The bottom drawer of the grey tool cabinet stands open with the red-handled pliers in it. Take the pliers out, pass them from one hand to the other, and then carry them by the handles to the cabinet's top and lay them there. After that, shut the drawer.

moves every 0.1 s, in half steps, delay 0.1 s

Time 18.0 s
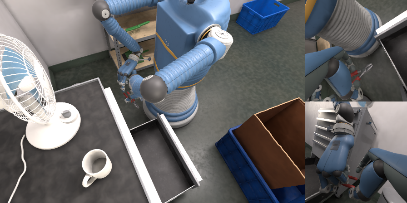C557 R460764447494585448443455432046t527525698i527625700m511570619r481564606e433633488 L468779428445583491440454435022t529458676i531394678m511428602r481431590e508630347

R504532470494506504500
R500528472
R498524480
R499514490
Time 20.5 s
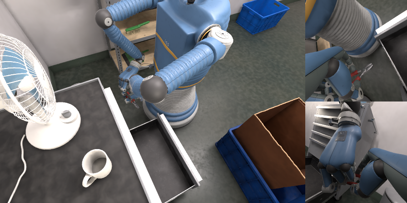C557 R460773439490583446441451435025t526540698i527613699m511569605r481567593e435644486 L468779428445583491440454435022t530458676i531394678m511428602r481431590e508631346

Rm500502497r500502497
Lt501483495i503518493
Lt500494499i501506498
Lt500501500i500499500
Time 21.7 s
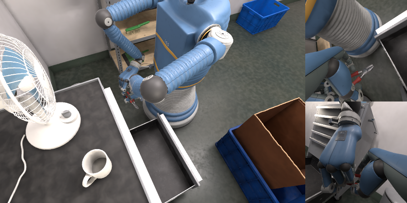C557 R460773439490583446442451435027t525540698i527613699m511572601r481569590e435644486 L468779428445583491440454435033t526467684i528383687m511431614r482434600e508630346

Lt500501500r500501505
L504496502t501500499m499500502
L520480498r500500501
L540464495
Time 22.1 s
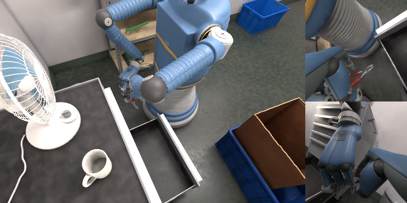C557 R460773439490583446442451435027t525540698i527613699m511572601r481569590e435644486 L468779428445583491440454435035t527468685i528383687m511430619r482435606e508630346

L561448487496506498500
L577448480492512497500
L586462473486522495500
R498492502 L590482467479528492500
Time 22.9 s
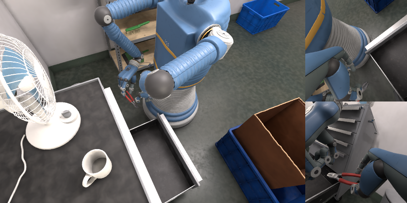C557 R458767439493585447444453432027t525540698i527613699m511572601r481569590e434630487 L494771419447585493424449460035t528467685i528383687m510430619r482436606e510618346

R456380498509480493500 L579526463475534486500
R454374496509480493500e533312533 L577526464477536486500
R454372496509482493500t506536489e545320538 L575528466477536486500
R454372496507484493500 L575530464477536486500
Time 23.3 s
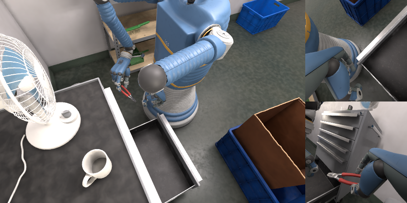C557 R451747439503588452452459422027t525540698i527613699m511572601r481569590e440597492 L508776412451587492414451486035t528467685i528383687m510430619r482436606e504620353

R457370493505486494500 L573530464475536488500
R457372491505488494500 L571530464475536488500
R461372489504492494500 L571532464477534488500
R463372487504494494500e558386572 L569532464477534488500
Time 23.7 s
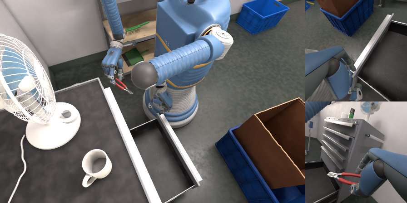C557 R443725438511590457457466416027t526540698i527613700m511572601r481569590e450569503 L521782405454589491411456513035t528467685i528383687m510430619r482436606e496628362

R467370485502496494500e558398574 L569534464477534488500
R466370481501498492500e556410578 L569534464475536488500
R468372479501500492500 L569534464475536488500
R470372476501504492500 L567534464475536488500
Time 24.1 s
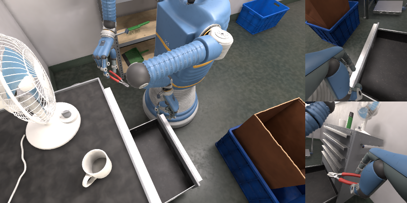C557 R437702435516590460458470415027t526540698i527613700m511572601r481569590e462551517 L533788398457590488415465538035t528467685i528383687m510430619r482436606e489641373

R474372474499506492500 L567534464475534488500e474596580
R475372470497510492500 L569536462475534490500e482604580
R481376463495512490500 L569536462475534490500
R481376459495516490500 L569536462475536492500
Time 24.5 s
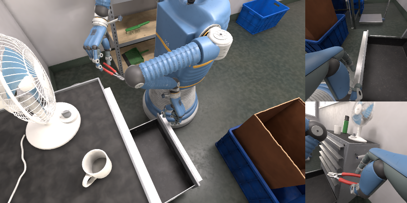C557 R433680430519590461453473416027t526540698i527613700m511572601r481569590e472540530 L545795391459590485424476561035t528467685i528383687m510430619r482436606e486660387

R486380453495520488500e543470541 L567538464475536492500
R488380447495522488500e546474528 L567540464475536492500e532628548
R493386436495526488500 L569540462475534492500e550630522
R496392428495528486500 L569542460475534494500e560628519
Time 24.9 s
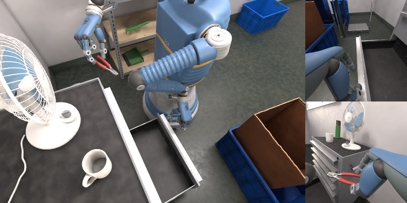C557 R430662422521588457443476422027t527540698i527613700m511572601r481569590e479536536 L555801385459589483438487577035t528467685i528383687m510430619r482436606e489677395

R499404416495532486500 L569544460475534494500
R503414407495534484500e513496483 L569544462476536496500
R506432395497534484500e482510477 L569546462476536496500
R507448387497532482500e453522470 L567548462476536496500
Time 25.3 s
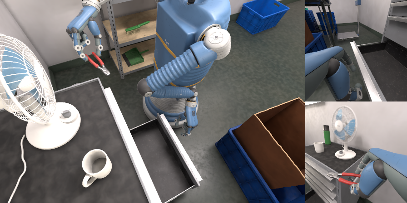C557 R429643405519586452425481437027t526540698i527613700m511572601r481569590e484533537 L568810377457588479460502592035t528467685i528383687m510430619r482436606e504706403

R508472381499528482500e453534440 L561550463478534496500
R504490373499526482500e460540409 L555550463478532498500
R503506369499522482500e467546390 L543548464480528498500
R501524384499516486500e473548390 L531546465482524499500
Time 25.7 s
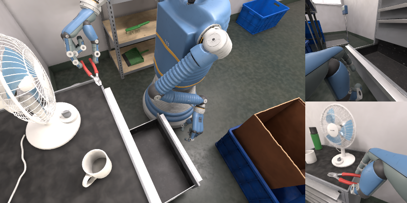C557 R430639387520584450414490449027t527540698i527613700m511572601r481569590e475538531 L577818371453586479479513597035t528467685i528383687m510430619r482436606e517720408

R498536404497510490500e474550400 L512540469486518499500
R494540422497506492500e477548414 L500534474490512499500
R491540443498502494500e482542429 L495522484
R493534458e487536443
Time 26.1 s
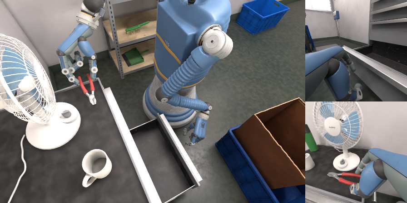C557 R429645366523584451410499456027t527540698i527613700m511572601r481569590e467549513 L579827365449583478494522597035t528467685i528383687m510430619r482436606e529730410

R494522478496500498500e497522460 L500498500
Re502510476
R500500502
hold
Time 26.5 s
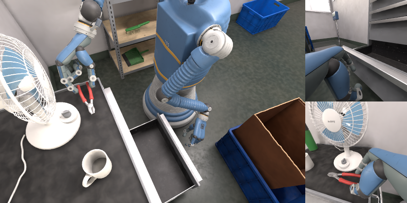C557 R428649362525583450410500456027t527540698i527613700m511572601r481569590e466552510 L579828364450583477493522597035t528467685i528383687m510430619r482436606e528729410

hold
hold
R502496502500500500500
hold
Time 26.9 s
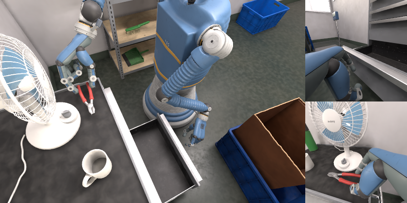C557 R428649362524583450410500456027t527540698i527613700m511572601r481569590e467551509 L579828364450584477493522597035t528467685i528383687m510430619r482436606e528729410

L498496500
hold
R500496504
hold
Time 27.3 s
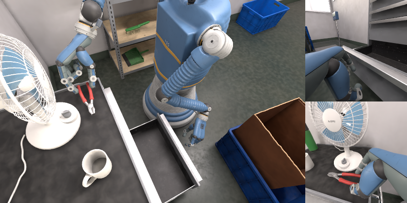C557 R429649362524583450410500456027t527540698i527613700m511572601r481569590e467551509 L579828364450584477493522597035t528467685i528383687m510430619r482436606e528729410

hold
R500506504500500502500
R502518504500500504500
R502528504
R502530504500502504500
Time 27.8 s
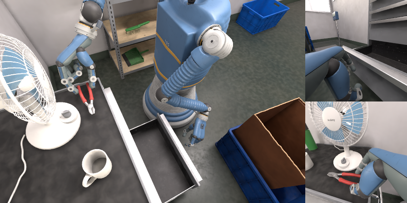C557 R428652362523584450410499456027t527540698i527613700m511572601r481569590e470551506 L579828364450584477493522597035t528467685i528383687m510430619r482436606e528729410

R500528506
R500524506t503527493i504474494
R500514504t501509498i501491498
Rt499499500i500501500
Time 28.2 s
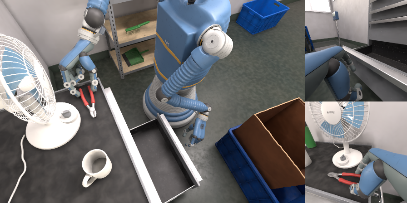C557 R428656362522584450410498456027t528540698i527613700m511572601r481569590e474550503 L579828364450584477493522597035t528467685i528383687m510430619r482436606e528729410

R502508502t498498500i500502500
Rt498496500i500502500
R504508502500500502500t498495500i500502500
Rt497484500i500509500m500498508r500497507
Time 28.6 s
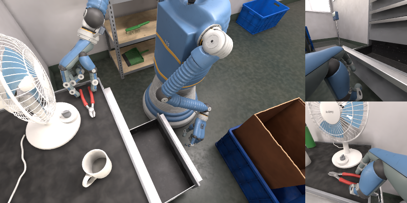C557 R428657362523584451410499457029t529539697i527616700m511572601r481569590e473550503 L579828364450584477493522597035t528467685i528383687m510430619r482436606e528729410

Rt497482501i500511500m500499509r500498508
Rt496481501i500510500m500500510r500498509
Rt495485501i500503500m500500509r500499509
R504504504t494488500i500497500m500499508r500498508
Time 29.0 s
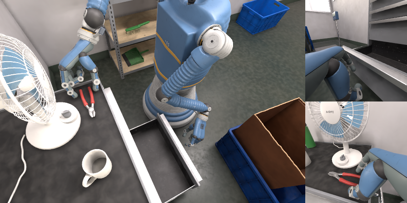C557 R428657362522584450410498457045t530528698i527627700m511571611r481566598e473550503 L579828364450584477493522597035t528467685i528383687m510430619r482436606e528729410

R501488508m500499505r500499505
R497468516t493493500
R489442533t495497500m500500501
R482422552t501506500
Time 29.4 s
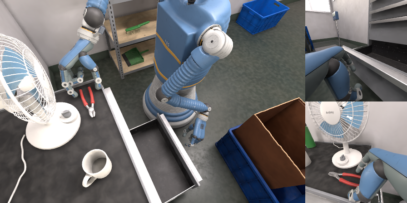C557 R428655363522584451410499457054t524517698i527625700m511570619r481564606e472550504 L579828364450584477493522597035t528467685i528383687m510430619r482436606e528729410

R472422575t503509500e442492599
R461436593
R456456606t502504500
R453468610
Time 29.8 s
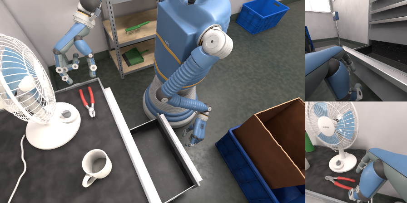C557 R423643374521584450410497457047t525524698i527624700m511570619r481564606e468546520 L579828364450583477493522597035t528467685i528383687m510430619r482436606e528729410

R457482608e444512607 L502498500
R460488598e446516599
R467494585e453520584
R473498568e461520565
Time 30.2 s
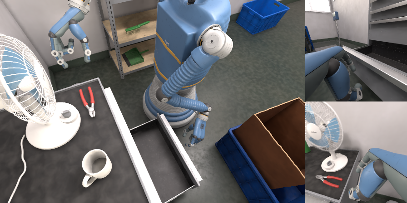C557 R415638392521584450410497457046t526526698i527624700m511570619r481564606e462544539 L579828364450583477493522597035t528467685i528383687m510430619r482436606e528729410

R485500543
R494500523
hold
hold
